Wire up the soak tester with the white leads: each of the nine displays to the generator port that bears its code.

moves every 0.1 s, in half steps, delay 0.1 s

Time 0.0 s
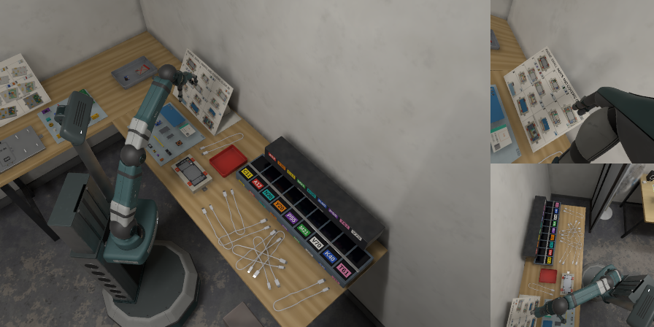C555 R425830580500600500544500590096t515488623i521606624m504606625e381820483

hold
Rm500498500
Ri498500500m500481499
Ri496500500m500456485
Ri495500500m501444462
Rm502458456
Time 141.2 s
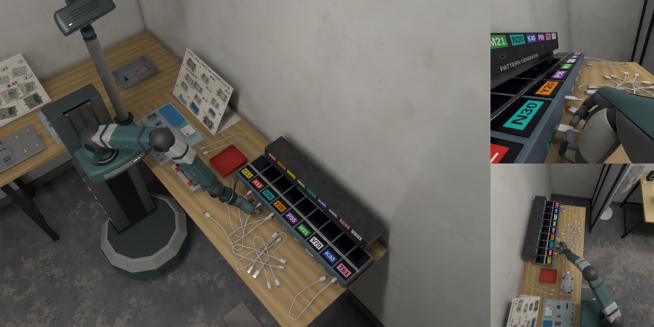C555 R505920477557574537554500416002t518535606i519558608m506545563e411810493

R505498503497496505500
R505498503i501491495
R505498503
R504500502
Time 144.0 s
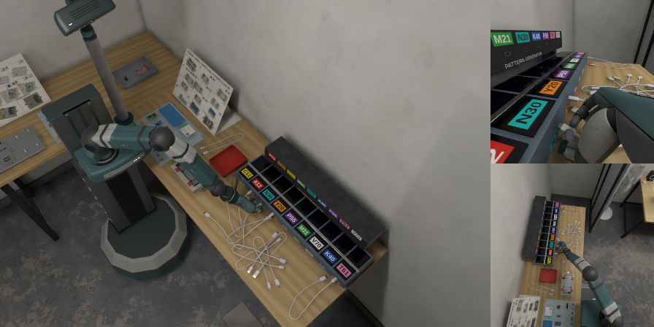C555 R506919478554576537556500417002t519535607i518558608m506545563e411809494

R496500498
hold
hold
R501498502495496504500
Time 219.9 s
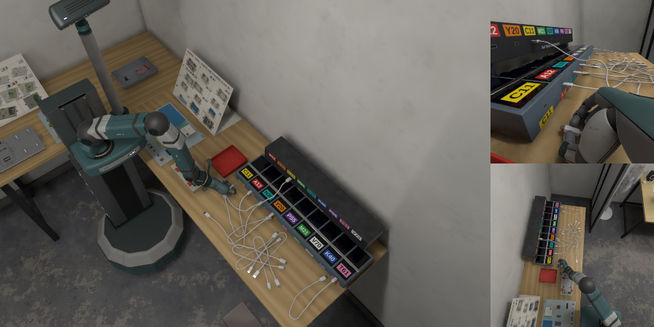C555 R474926508554573543562500421002t518534607i519557607m507545563e404805510

hold
hold
R500500500
hold
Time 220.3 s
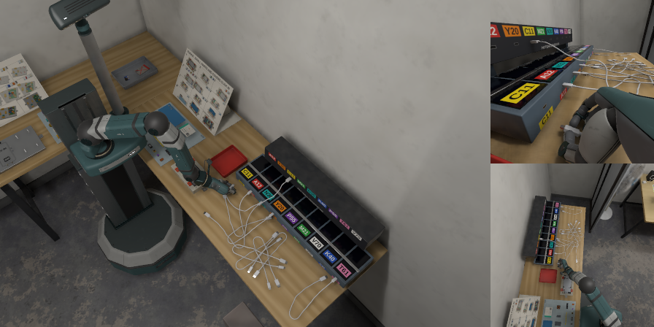C555 R474926508554572543562500421002t518534607i519557607m507545563e404805510

hold
hold
hold
Rt500503499i500497499
Rt500501500i500499500
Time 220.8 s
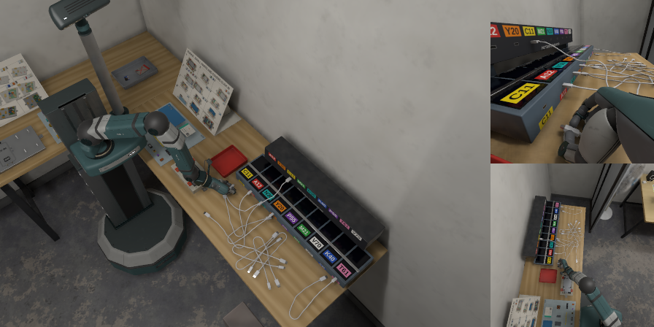C555 R474926508554573543562500421002t518534607i519557607m507545563e404805510

Rt500498500i500502500
Rt500496500i500503500
Rt500497500
hold
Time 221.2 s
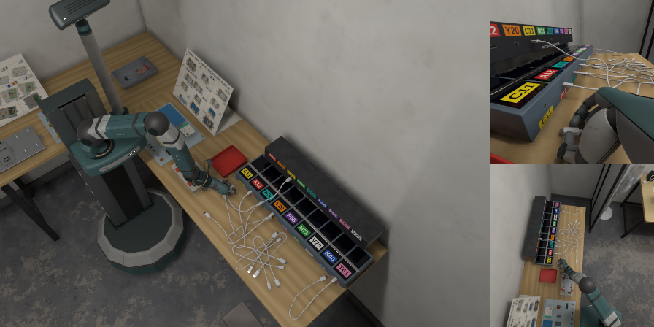C555 R474926508554573543562500421006t518531607i519559607m507545563e404805510

R500502500
R498506501
R498506501
R498504501498500501500
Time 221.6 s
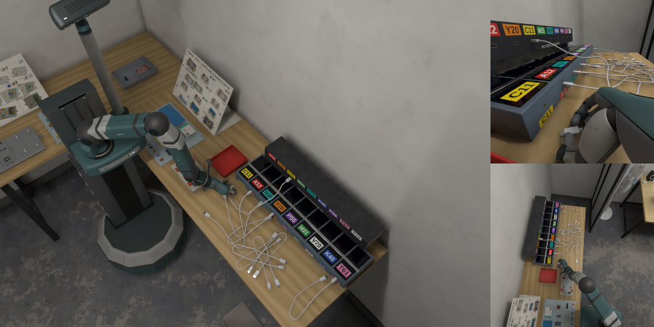C555 R474927508554573543562500421007t518530607i519560607m507545563e404805510

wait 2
R500502500500500500500
hold
Rt500501499
Ri500500499
R500502500
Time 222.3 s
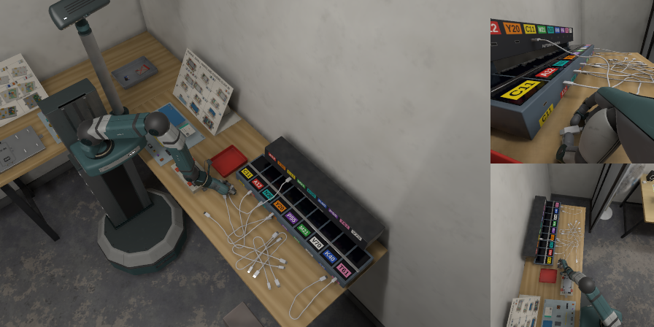C555 R474927508553573543562500422007t518530606i519560607m507545563e404805510

Rt500503499i500498499m500499511
Rt500506498i501494499m500499508
Rt500509496i501492497m500500503
Rm500500497
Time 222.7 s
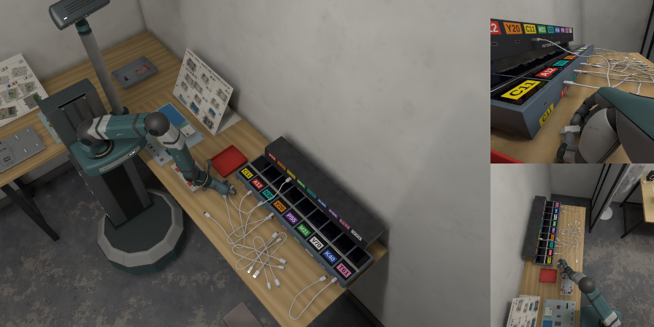C555 R474927508553573543562500422005t518532606i519560607m507543570e404806510

R500500500t500508497i501493497
R500496500m500500497
R500490500m500500497
R500482500t500508497i501492497
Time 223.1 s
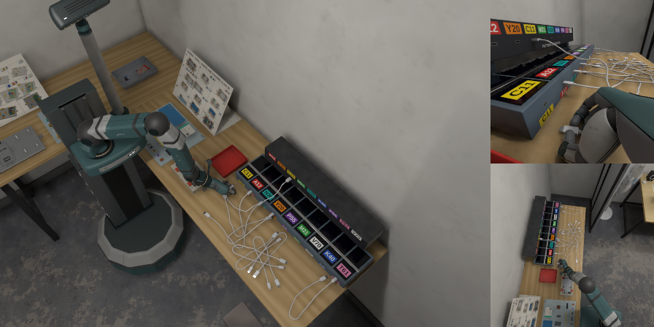C555 R474927508553573543562500422001t518534606i519558607m507543566e404805510

R500480500t500508496m500501498
R500482500
R500488500
hold
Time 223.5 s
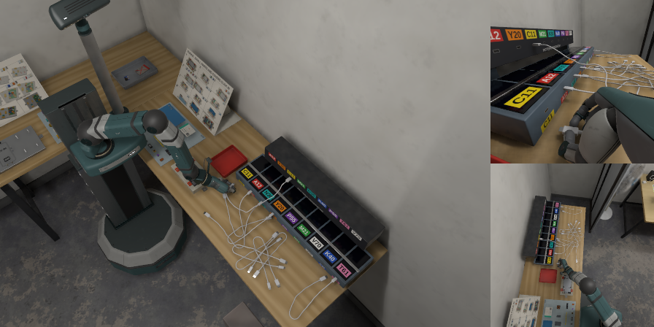C555 R474923508554573543562500422002t518534606i518558608m507544563e403802510

hold
hold
R509492495502502499500t501513493i503488493
R519484495506504498500t501515491i503486491
R529482497507504496500t501516491i501485490
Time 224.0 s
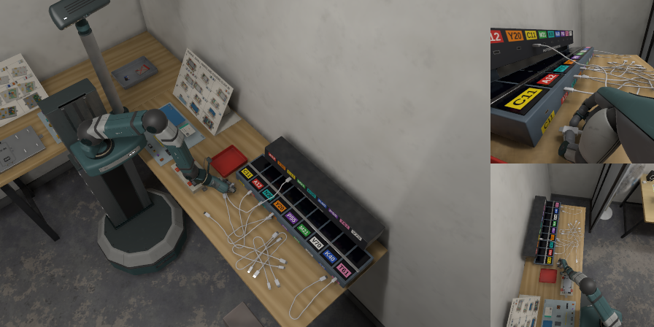C555 R474922508554573543562500422001t518535606i520557608m507544563e403801510

R533486502506504495500
R527494504t504515491m500501499
R517500505502500499500
hold
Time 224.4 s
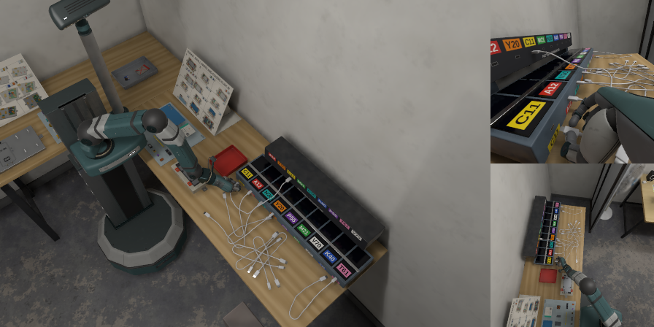C555 R480919508557569544560502420001t516535606i520558608m507545563e403801511

R501500502
hold
hold
hold
R501498502492494506500t504519489i503483489
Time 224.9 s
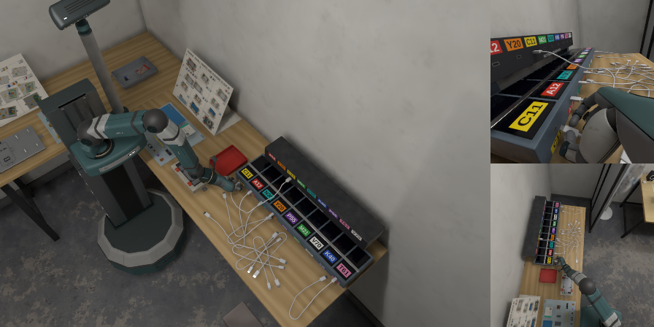C555 R481920509557569545560502420002t517535607i520557608m507545562e403802511

R505496503486488514500t504519488i503482488
R507494505483484517500
R507494505483484517500
R507498505489490512500
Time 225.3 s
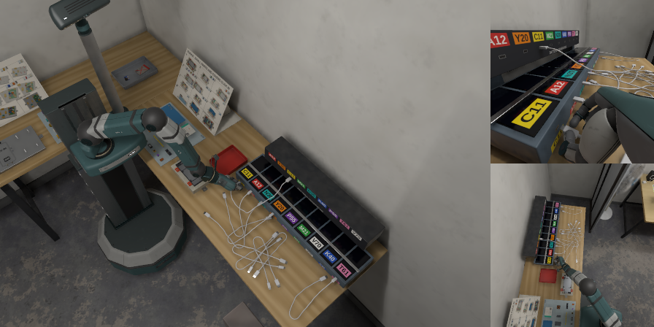C555 R482919509548577542566501425002t518535607i518557608m507545562e402800512

R505500503
R504502502
R503502500500500500500
R503498503
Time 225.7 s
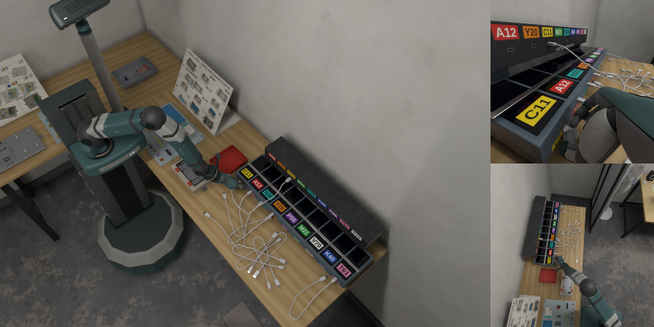C555 R482919510542581541569501428002t518535607i518557608m507545562e402799512

R501496504
hold
R505500503
hold
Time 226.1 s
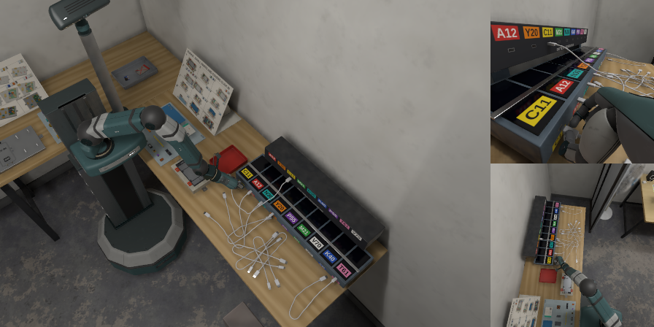C555 R482919510542581541569501428002t518535607i518557608m507545562e402798512

R505500503
hold
hold
R504500502
R500500500
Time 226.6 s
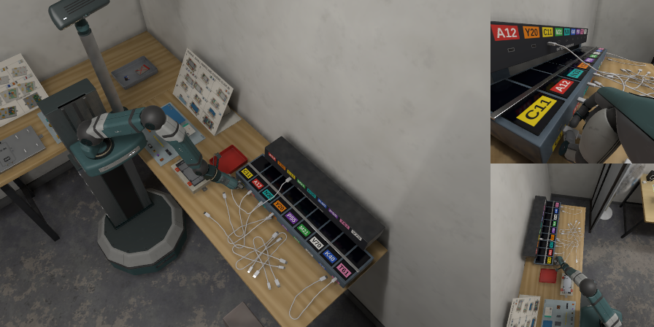C555 R482919510542581541569501428002t518535607i518557608m507545562e402798512

R497500497
R492500494
R491500492
R492500494
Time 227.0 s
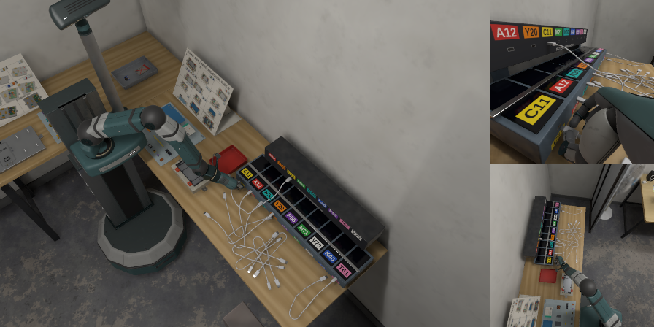C555 R481919509542581541569501428002t518535607i518557608m507545562e401798512

R497500497500500500500
hold
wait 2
R501498502498498501500
R503496503498498504500
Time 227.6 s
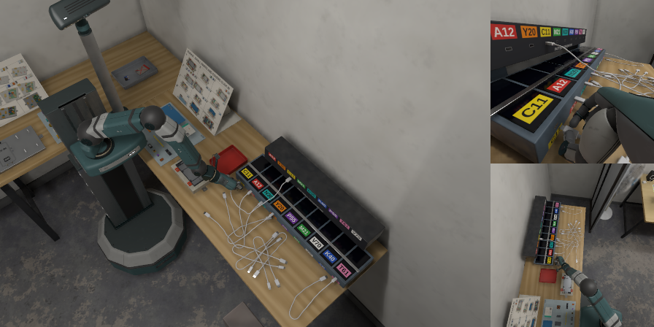C555 R481919509542581541569500427002t518535607i518557608m507545562e401798512

R504494505498496504500
R504494505
R504498505498498501500
R504500505
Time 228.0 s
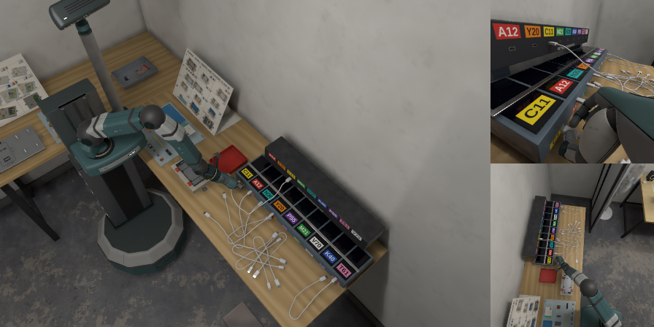C555 R481918509540583540570501429002t518535607i518557608m507545562e401797512

R503502503
R503502500
R501498502
R500496503
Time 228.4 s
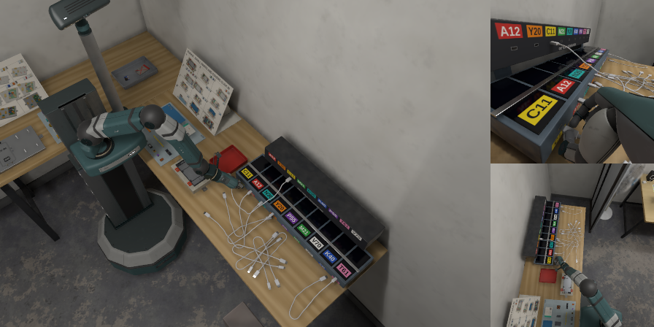C555 R482919510539583540571501429002t518535607i518557608m507545562e401797512

hold
R503500503
hold
hold
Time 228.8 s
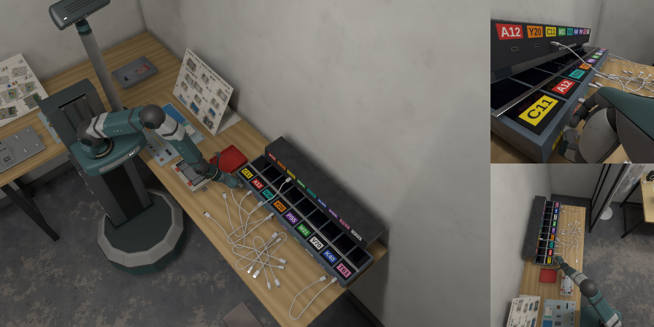C555 R482918510539583540571501429002t518535607i518557608m507545562e401797512

hold
R500500500
R499500498
R495500494
R490500490500502500500
R487498490
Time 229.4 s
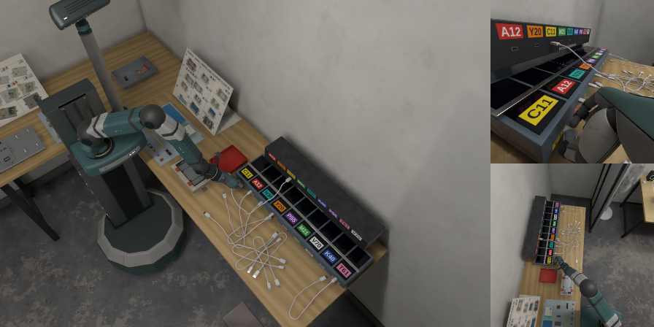C555 R482919510539583540571501429002t519534607i518557608m507545562e401797512

R488498492500502500500
R491500492
R495500494501502502500
R497500497
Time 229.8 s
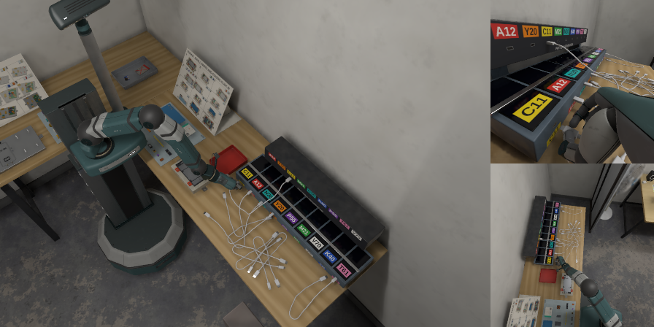C555 R479918508540583540570501428002t519534607i518557608m507545562e400796511

hold
hold
hold
R504500502499498498500
R509502505497496500500
